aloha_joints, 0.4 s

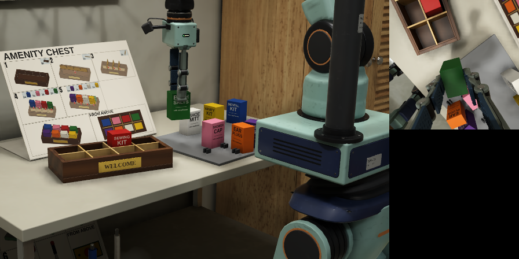R joints 8 26 13 105 -8 49 -62, 504 18 1036, 1 0 -100, 94 -34 1, 37. Torso joints 435. Base. Camera -745 1118 1389, 71 -66 -26, -68 -74 2
[0.136, 0.455, 0.218, 1.841, -0.131, 0.855, -1.079, 0.27, 0.435, 0.000, 0.000, 0.000]

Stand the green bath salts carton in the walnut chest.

[-0.003, 0.540, 0.252, 1.711, -0.162, 0.906, -0.981, 0.24, 0.435, 0.000, 0.000, 0.000]
